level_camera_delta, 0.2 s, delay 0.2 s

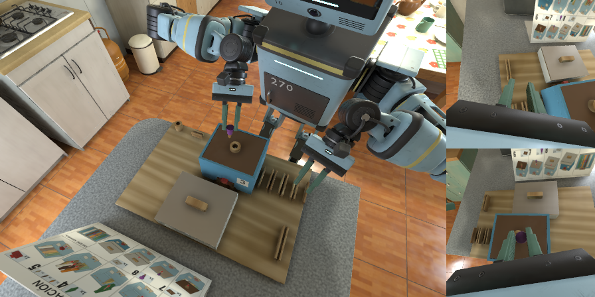R 11 505 409, -9 78 -62, -99 1 15, 23. L 201 531 233, -46 74 -49, -73 0 69, 26. Base. Camera 743, -2 84 55, 100 2 0

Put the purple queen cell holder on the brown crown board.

R517513486500500500496 L500500500 B500500500
